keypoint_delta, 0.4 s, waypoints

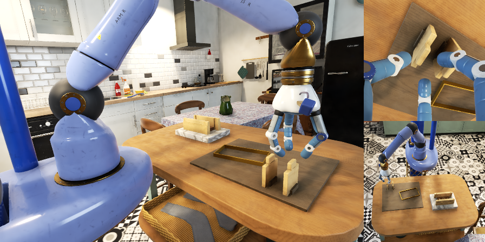R 240 187 418, -1 100 0, -67 -1 74, 37, tips 0 -27 147, 23 13 146, -23 14 147. Base. Camera 299, -2 23 97, 100 8 0

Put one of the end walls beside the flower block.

R496529498502499502509501496t500499501i500500500m500500500 B500500500
